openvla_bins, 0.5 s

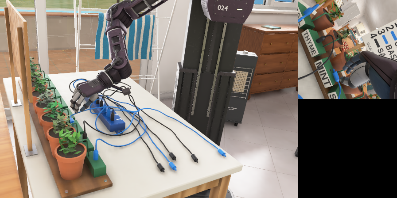R -235 33 971, -53 78 33, -56 -3 -83, 16, tips 12 26 104, 20 54 106, 5 54 105, -8 34 56, -18 33 50. Base. Camera 536, 9 -91 -40

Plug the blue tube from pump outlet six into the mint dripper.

116 128 138 95 178 99 52 128 128 128 128 128 128 128 128 128 128 128 128 128 128 128 128 128 128
